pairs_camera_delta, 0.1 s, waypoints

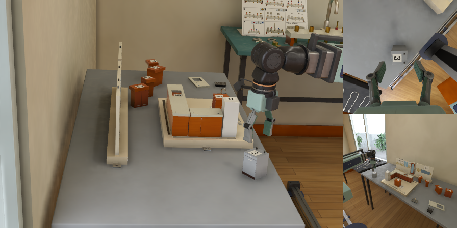R 244 60 1573, -5 93 37, 76 -20 62, 70. Camera 717, 5 -93 -37

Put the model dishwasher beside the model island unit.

position x=+0 y=+11 z=+1 rotation rx=+0.0 ry=+0.8 rz=+0.2
